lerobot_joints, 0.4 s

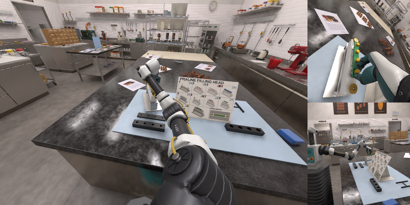R joints 43 58 74 20 -95 43, 436 -700 191, 1 0 -100, 37 -93 0, 7, tips 15 35 124, 23 57 125, 7 59 125, -10 43 56, -22 42 51. Torso joints 346. Base. Head -58 34. Camera 55 -79 564, 41 -70 -58, -85 -53 3
{"j1.pos": 43.1, "j2.pos": 57.8, "j3.pos": 73.8, "j4.pos": 19.9, "j5.pos": -95.1, "j6.pos": 42.9, "grip.pos": 8, "thumb_x.pos": 15.0, "thumb_y.pos": 35.3, "thumb_z.pos": 124.0, "index_x.pos": 23.0, "index_y.pos": 56.8, "index_z.pos": 125.2, "middle_x.pos": 6.8, "middle_y.pos": 58.6, "middle_z.pos": 125.1, "ring_x.pos": -10.5, "ring_y.pos": 43.2, "ring_z.pos": 55.7, "little_x.pos": -22.0, "little_y.pos": 41.9, "little_z.pos": 50.6, "t1.pos": 346.1, "forward.pos": 0.0, "left.pos": 0.0, "turn_left.pos": 0.0, "pan.pos": -58.2, "tilt.pos": 34.3}

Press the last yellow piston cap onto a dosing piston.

{"j1.pos": 43.6, "j2.pos": 57.7, "j3.pos": 73.9, "j4.pos": 19.4, "j5.pos": -95.6, "j6.pos": 42.6, "grip.pos": 0, "thumb_x.pos": 17.7, "thumb_y.pos": 59.5, "thumb_z.pos": 114.1, "index_x.pos": 21.4, "index_y.pos": 45.9, "index_z.pos": 120.5, "middle_x.pos": 5.9, "middle_y.pos": 45.4, "middle_z.pos": 118.6, "ring_x.pos": -10.2, "ring_y.pos": 42.6, "ring_z.pos": 56.0, "little_x.pos": -21.6, "little_y.pos": 41.9, "little_z.pos": 50.6, "t1.pos": 346.1, "forward.pos": 0.0, "left.pos": -0.1, "turn_left.pos": 0.0, "pan.pos": -58.2, "tilt.pos": 34.3}
